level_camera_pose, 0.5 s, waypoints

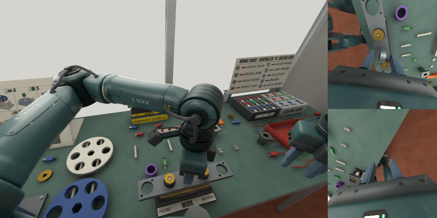R 346 320 177, 0 100 1, 82 1 -58, 39. L 64 334 177, 0 100 0, 20 0 98, 42. Base. Camera 482, 0 60 80, 100 0 0
R586580294500600501582501442039 L516584294500600500520500598042 B500500500

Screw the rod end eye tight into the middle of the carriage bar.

L516584294500600500477500597043
